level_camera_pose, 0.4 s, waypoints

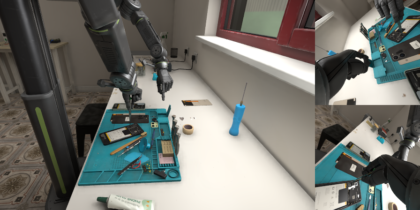R -104 328 626, -2 100 4, 13 -4 99, 2, tips 14 31 104, 20 46 105, 5 47 106, -8 34 52, -18 34 47. L 26 338 781, -6 100 -1, -38 -1 92, 0, tips 28 -65 79, 24 -89 104, 5 -33 54, -8 -32 49, -18 -31 46. Base. Camera 1180, 1 45 89, 100 -2 0
R474582407498600504513496599002t500500500i500500500m500500500r500500500l500500500 L506585445494600499462499592000t500500500i500500500m500500500r500500500l500500500 B500500500

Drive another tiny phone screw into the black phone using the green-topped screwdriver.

R473582407500600504551496586000t500505498i499498499m500497499 Li500497498
